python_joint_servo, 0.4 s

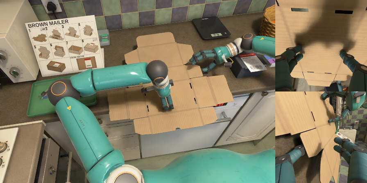R joints 123 78 -106 85 -3 60 87, 561 -142 1008, -2 90 -44, 0 44 90, 66, tips 0 -42 146, 12 41 147, -12 41 147. L joints 121 60 -72 122 -87 75 90, 447 25 971, 24 -26 -94, 97 1 25, 96, tips 0 58 145, 12 -56 147, -12 -56 147. Torso joints 392. Base. Camera -15 184 1617, 62 -5 -79, -14 -99 -5
right.servo_j([2.141, 1.360, -1.842, 1.482, -0.047, 1.047, 1.522])
right.gripper.move(0.066)
right.move_thumb(0.000, -0.042, 0.146)
right.move_index(0.012, 0.041, 0.147)
right.move_middle(-0.012, 0.041, 0.147)
left.servo_j([2.117, 1.049, -1.263, 2.126, -1.526, 1.314, 1.564])
left.gripper.move(0.096)
left.move_thumb(0.000, 0.058, 0.145)
left.move_index(0.012, -0.056, 0.147)
left.move_middle(-0.012, -0.056, 0.147)
torso.move(0.392)
base.move(0.000, 0.000, 0.000)

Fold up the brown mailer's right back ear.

right.servo_j([2.163, 1.357, -1.847, 1.496, -0.060, 1.030, 1.556])
left.servo_j([2.073, 1.022, -1.258, 1.999, -1.390, 1.335, 1.452])
left.gripper.move(0.093)
left.move_thumb(0.000, 0.053, 0.146)
left.move_index(0.012, -0.058, 0.147)
